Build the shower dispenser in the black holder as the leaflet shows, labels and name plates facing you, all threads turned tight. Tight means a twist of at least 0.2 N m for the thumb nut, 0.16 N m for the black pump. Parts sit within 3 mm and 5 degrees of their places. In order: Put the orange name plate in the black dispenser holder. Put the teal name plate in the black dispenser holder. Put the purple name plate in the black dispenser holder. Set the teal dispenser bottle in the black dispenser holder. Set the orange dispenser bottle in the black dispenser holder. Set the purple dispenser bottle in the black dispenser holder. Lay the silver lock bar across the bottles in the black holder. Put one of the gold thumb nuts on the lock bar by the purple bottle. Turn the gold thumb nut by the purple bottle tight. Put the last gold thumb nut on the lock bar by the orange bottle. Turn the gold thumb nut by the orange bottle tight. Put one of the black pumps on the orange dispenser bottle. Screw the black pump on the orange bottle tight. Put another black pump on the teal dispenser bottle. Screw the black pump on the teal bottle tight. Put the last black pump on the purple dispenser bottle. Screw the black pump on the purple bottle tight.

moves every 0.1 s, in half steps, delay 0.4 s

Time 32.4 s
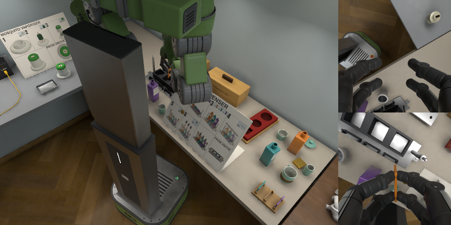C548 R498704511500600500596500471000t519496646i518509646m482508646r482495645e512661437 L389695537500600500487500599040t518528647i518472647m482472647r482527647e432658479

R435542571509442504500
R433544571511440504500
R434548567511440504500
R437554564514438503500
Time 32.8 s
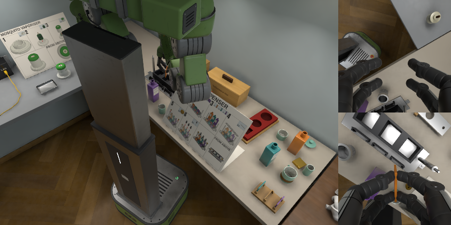C548 R492708517499600501599501487000t519496646i518509646m482508646r482495645e510662443 L388695537500600500487500599040t518528647i518472647m482472647r482527647e432658479

R449562551514438503500
R464568538514444503500
R480560520510462502500
R494542504507482503500
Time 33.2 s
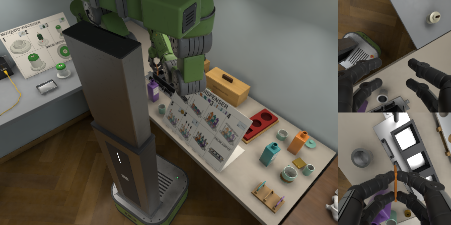C548 R478718532496600505595503530000t519496646i518509646m482508646r482495645e504662456 L388695537500600500487500599040t518528647i518472647m482472647r482527647e432658479

R501520498506494502500t500527482i500458467
R502508494
hold
hold
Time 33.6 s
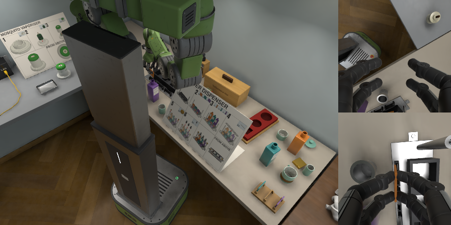C548 R469731542492599509577500564000t519496646i518509646m482508646r482495645e500663463 L388695537500600500487500599040t518528647i518472647m482472647r482527647e432658479

hold
hold
R502502501500498500500
R504508501503496499500
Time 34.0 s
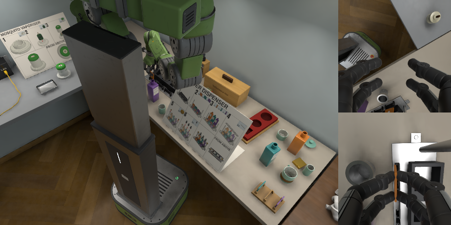C548 R469734541491599511575500566000t519496646i518508646m482508646r482495645e501665462 L389695537500600500487500599040t518528647i518472647m482472647r482527647e432658479

R504512501
R503512499
R503506499
R505502498
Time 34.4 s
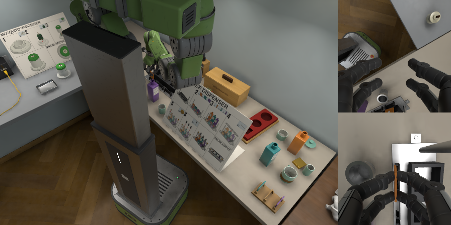C548 R469734542491599511575500566000t519496646i518508646m482508646r482495645e501665463 L388695537500600500487500599040t518528647i518472647m482472647r482527647e432658479

R507498494
R507498492
R505498491497500497500
R501498496495500496500
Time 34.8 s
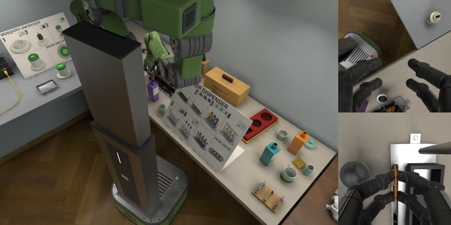C548 R470737542491599512574499567000t519495646i518508646m482508646r482495645e501665463 L388695537500600500487500599040t518528647i518472647m482472647r482527647e432658479

R500500500494500493500
R497502501492500493500
R495500502490500492500
R497502503492500493500
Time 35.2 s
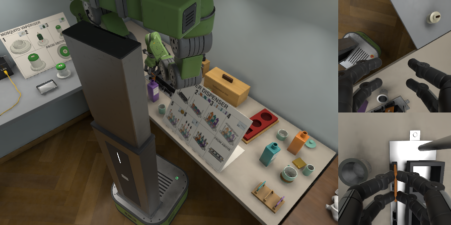C548 R471737541492599511574499567000t519495646i518508646m482508646r482495645e501665462 L388695537500600500487500599040t518528647i518472647m482472647r482527647e432658479

R497500501494500493500
R496500499496500494500
R499500497497500497500
hold
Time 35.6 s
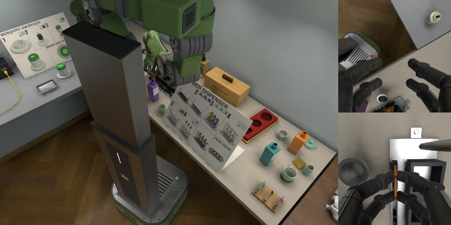C548 R471737542497600505574499567000t519495646i518508646m482508646r482495645e499662467 L388695537500600500487500599040t518528647i518472647m482472647r482527647e432658479

hold
R499498497
R499500497
R499510497
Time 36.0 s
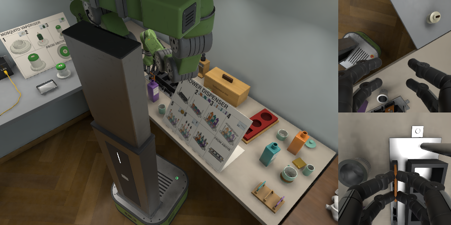C548 R470738542501600501574499567000t519495646i518508646m482508646r482495645e496660471 L388695537500600500487500599040t518528647i518472647m482472647r482527647e432658479

R501520498
R501522498
R501518498
R501510496
hold
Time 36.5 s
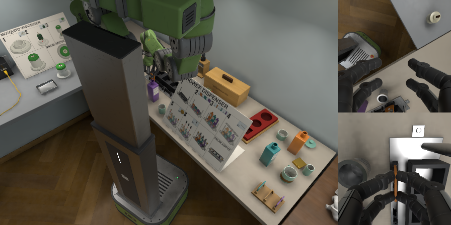C548 R470740542501600500574499567000t519495646i518508646m482508646r482495645e496660471 L388695537500600500487500599040t518528647i518472647m482472647r482527647e432658479

hold
hold
Rt500515493i500476487m500476487r500521489
Rt500499500i500499500m500499500r500501500
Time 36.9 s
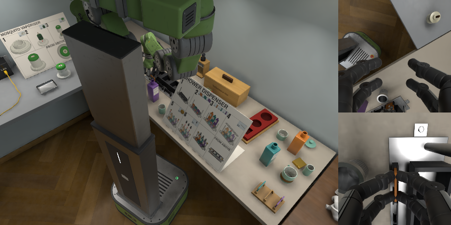C548 R470743542501600501574499567000t519495646i518508646m482508646r482495645e496660472 L388695537500600500487500599040t518528647i518472647m482472647r482527647e432658479

Ri500501500m500501500r500499500
Rt500499500i500501500m500501500
Rt500499499i500501499m500501499r500499499
Rt500498499i500502499m500502499r500498499
Rt500492499i500506500m500506500r500494500
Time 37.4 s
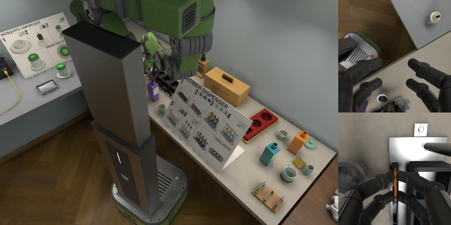C548 R470743542501600501574499567000t519494647i518509646m482508646r482493646e496660472 L388695537500600500487500599040t518528647i518472647m482472647r482527647e432658479

Ri500507500m500507500r500493500
Rt500495501i500504501m500504501r500495501
Ri500500501m500500501
hold
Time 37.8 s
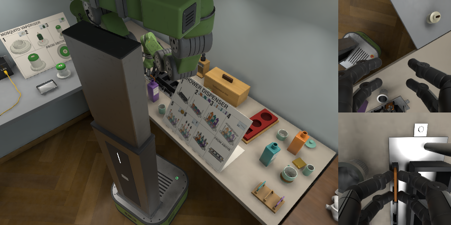C548 R470743542501600501574499567003t519492646i518511646m482511646r482491646e496660472 L388695537500600500487500599040t518528647i518472647m482472647r482527647e432658479

Rm500499500
hold
hold
R501478498t500497500i500503500m500503500r500497500
R501452498500502500500
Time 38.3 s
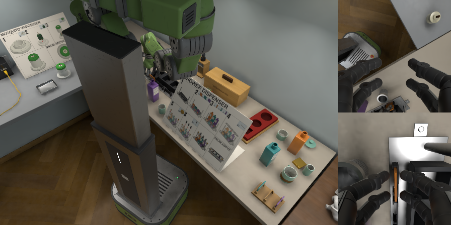C548 R470743542501600501574499567015t519485647i518516647m482515647r482485646e496660472 L388695537500600500487500599040t518528647i518472647m482472647r482527647e432658479

R501428496500516500500
R501412496500532500500
R507400494500544500500
R514394490500552500500
R533402480497558501500
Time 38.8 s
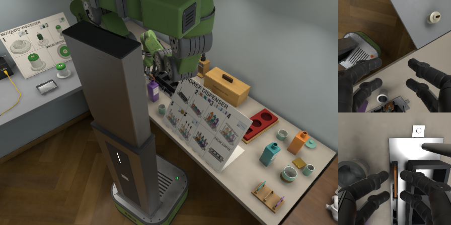C548 R470738542501600501574499567018t519483647i518517647m482517647r482483646e496660471 L388695537500600500487500599040t518528647i518472647m482472647r482527647e432658479

R554416471497562501500
R576450458498558499500
R591482451498552499500
R599498448498550499500
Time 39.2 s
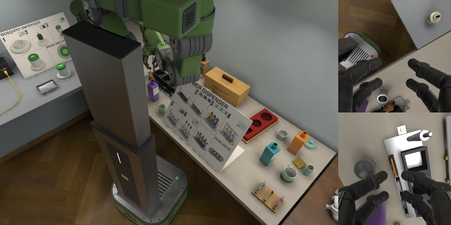C548 R471718541501600502591499542020t519482647i518518647m482518647r482482647e498657468 L388695537500600500487500599040t518528647i518472647m482472647r482527647e432658479

R603500449498550499500
R602502451498550499500
R601502453496548499500
R602502455496548499500
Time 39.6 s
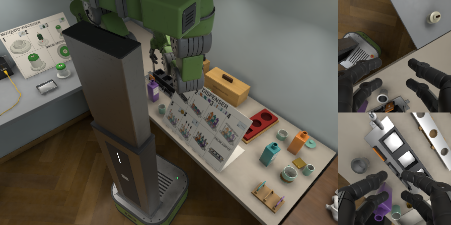C548 R486707534500600502600500502020t519482647i518518647m482518647r482482647e505657459 L388695537500600500487500599040t518528647i518472647m482472647r482527647e432658479

R605500459499548497500
R605500459499548497500
R606502457498548499500
R606502457498548499500
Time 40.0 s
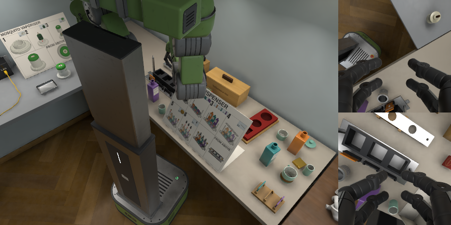C548 R507707524499600501594501466020t519482647i518518647m482518647r482482647e513661448 L388695537500600500487500599040t518528647i518472647m482472647r482527647e432658479

R604500456498548499500
R604500456499550497500
R602500455499550497500
R602500451498548499500
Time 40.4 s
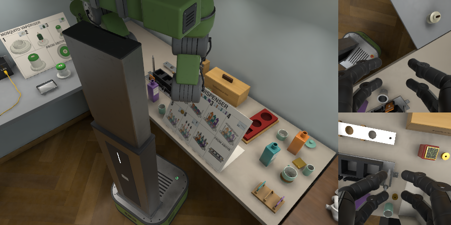C548 R530707515500600501577501436020t519482647i518518647m482518647r482482647e518662441 L388695537500600500487500599040t518528647i518472647m482472647r482527647e432658479

R600500446500548500500
R595500440501548498500
R591500434499550497500
R587500428498550499500
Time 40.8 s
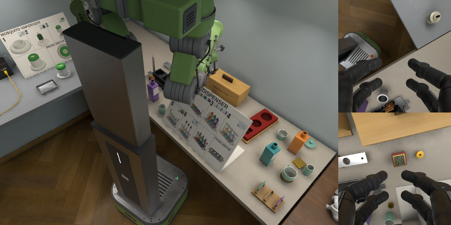C548 R551707507500600501549501413020t519482647i518518647m482518647r482482647e522663437 L389695537500600500487500599040t518528647i518472647m482472647r482527647e432658479

R583500422498548499500
R576500418499548497500
R573500414499550497500
R566500410498548499500
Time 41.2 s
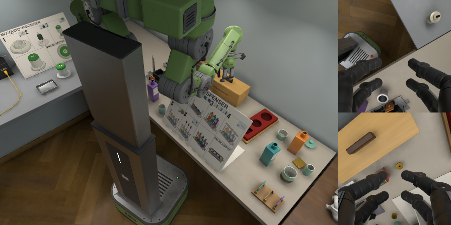C548 R572707494500600501515501401020t519482647i518518647m482518647r482482647e526664435 L389695537500600500487500599040t518528647i518472647m482472647r482527647e432658479

R561500406498548499500
R552500402498548499500
R547500398498548499500
R540502395498548499500
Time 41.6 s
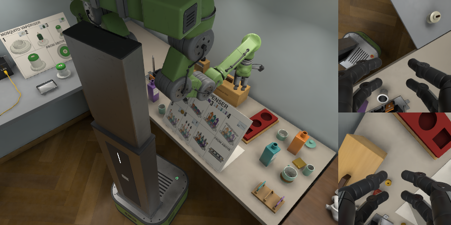C548 R589707478500600501479501402020t519482647i518518647m482518647r482482647e530664432 L389695537500600500487500599040t518528647i518472647m482472647r482527647e432658479

R534500393498548499500
R528500391498550499500
R522500391498548499500
R514500390498548499500
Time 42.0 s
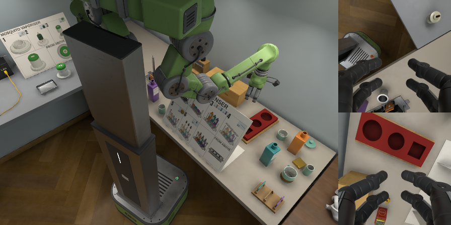C548 R600707457500600501446501416020t519482647i518518647m482518647r482482647e532665428 L389695537500600500487500599040t518528647i518472647m482472647r482527647e432658479

R507498390497548501500
R501500389497548501500
R497500388498548499500
R490500389498548499500
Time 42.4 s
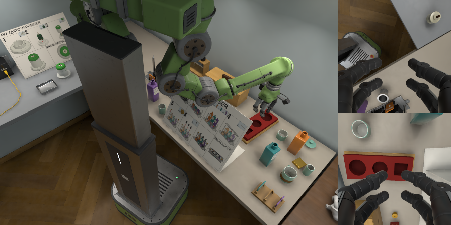C548 R607707434500600501420501440020t519482647i518518647m482518647r482482647e533665423 L389695537500600500487500599040t518528647i518472647m482472647r482527647e432658479

R486498390497548501500
R481500390497548501500
R477500391498548499500
R473500391498548499500
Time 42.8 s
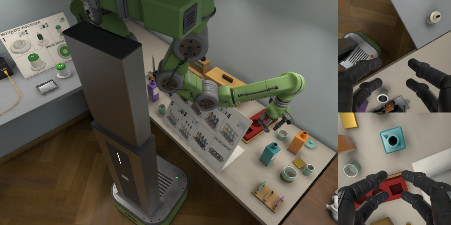C548 R608707411500600501404500472020t519482647i518518647m482518647r482482647e534666419 L389695537500600500487500599040t518528647i518472647m482472647r482527647e432658479

R472500393497548501500
R470510399499550502500
R471524408499552502500
R478556434497554501500
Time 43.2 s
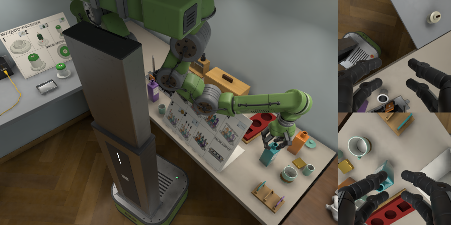C548 R604707388500600501400500508020t519482647i518518647m482518647r482482647e535666413 L389695537500600500487500599040t518528647i518472647m482472647r482527647e432658479

R488588463497554501500
R494600487498548499500
R499592497498538499500
R499570502498522499500
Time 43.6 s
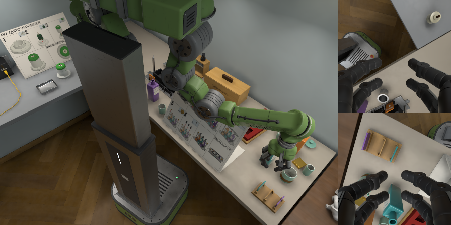C548 R598710366500600501410499543020t519482647i518518647m482518647r482482647e537667406 L389695537500600500487500599040t518528647i518472647m482472647r482527647e432658479

R499546504498508499500
R499524504
R499506502499500497500
hold
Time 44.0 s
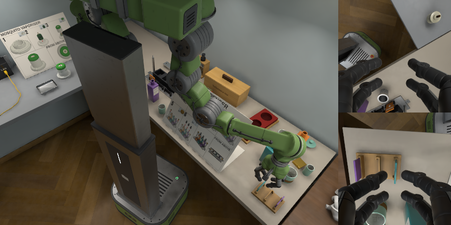C548 R596729361499600501431499572020t519482647i518518647m482518647r482482646e536675406 L389695537500600500487500599040t518528647i518472647m482472647r482527647e432658479

hold
hold
hold
R499500502
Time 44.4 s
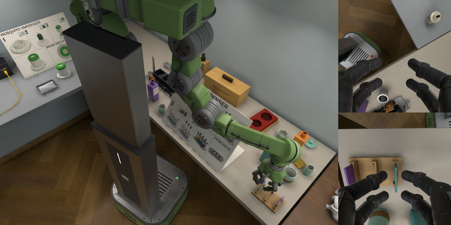C548 R597735361500600501433499575020t519482647i518518647m482518647r482482646e535677406 L389695537500600500487500599040t518528647i518472647m482472647r482527647e432658479

R497500503
hold
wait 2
R500514500500502500500
R497528501498504499500
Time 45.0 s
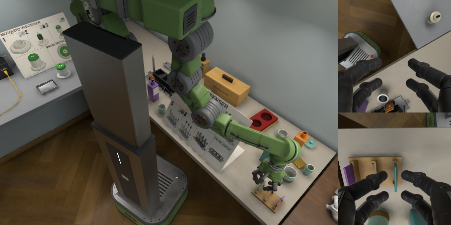C548 R596735361500600500433500575020t519482647i518518647m482518647r482482646e535677407 L389695537500600500487500599040t518528647i518472647m482472647r482527647e432658479

R497530501
R499524502
R500512500500500500500
hold
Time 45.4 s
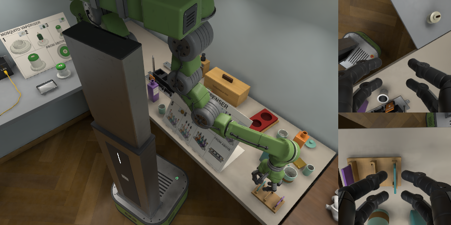C548 R596738361500600500434500575020t519482647i518518647m482518647r482482646e535678407 L389695537500600500487500599040t518528647i518472647m482472647r482527647e432658479

hold
hold
Rt500506500i500494500m500495500r500505500
hold
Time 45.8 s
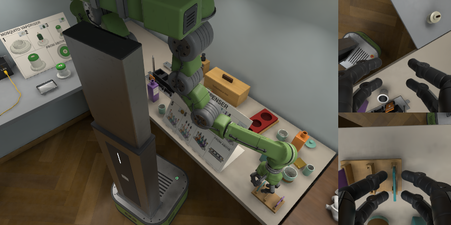C548 R596742361500600500435500576020t519482647i518518647m482518647r482482646e534679407 L389695537500600500487500599040t518528647i518472647m482472647r482527647e432658479

Rt500506500i500494500m500495500r500505500
Rt500506500i500494500m500495500r500505500
Rt500506500i500494500m500495500r500505500
Rt500506500i500494500m500495500r500505500
Rt500503500i500494500m500495500r500505500
Rt500501499i500499499m500497500r500505500
